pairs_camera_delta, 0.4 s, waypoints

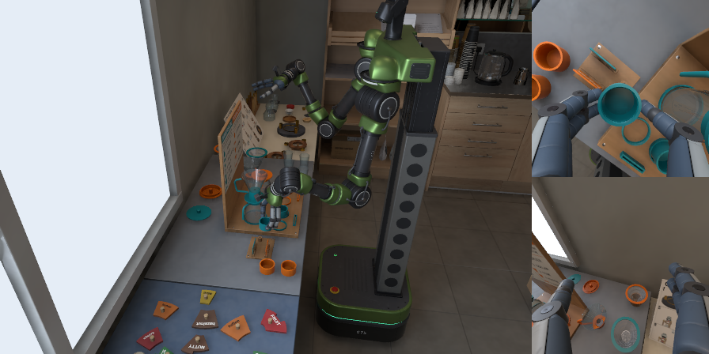R -34 -417 1987, -90 43 -3, -27 -50 82, 126, tips 0 -75 146, 12 74 147, -12 74 147. L 3 173 1589, -23 88 41, -43 -47 77, 48, tips 0 33 145, 12 -33 147, -12 -32 147. Base. Camera 1075, -1 -85 -52

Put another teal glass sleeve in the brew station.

R: position x=+0 y=+0 z=+0 rotation rx=-0.1 ry=+0.0 rz=+0.0 thumb thumb_x=+0 thumb_y=+0 thumb_z=+0 | L: position x=+49 y=-14 z=+75 rotation rx=-0.1 ry=-0.4 rz=-0.4 grip=-15 thumb thumb_x=+0 thumb_y=-13 thumb_z=-3 index index_x=+0 index_y=+11 index_z=-2 middle middle_x=+0 middle_y=+11 middle_z=-2 | base forward=+0 left=+0 turn_left=+0.0
